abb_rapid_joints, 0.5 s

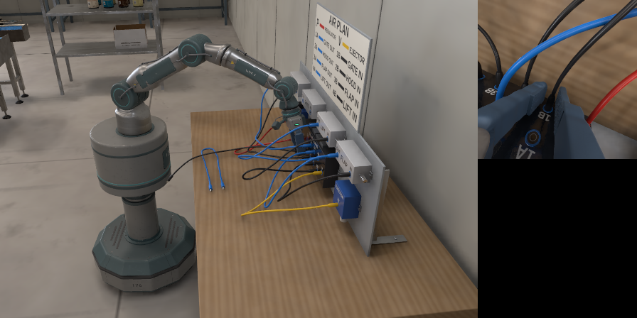R joints 26 51 60 -4 52 -31, 727 -350 861, 23 -18 -96, -11 97 -21, 20. Torso joints 50. Base. Camera 484 -1784 1663, 1 87 -50, 100 -2 -1
MoveAbsJ [25.6,51.1,59.9,-4.4,52.3,-31.1], vmax, fine, tool0;
g_MoveTo 19.8;
Set_torso [49.5];
Set_base [0.0,0.0,0.0];

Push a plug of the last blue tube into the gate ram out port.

MoveAbsJ [26.3,41.4,68.2,-4.1,53.7,-32.2], vmax, fine, tool0;
Set_base [-0.3,0.0,-0.1];
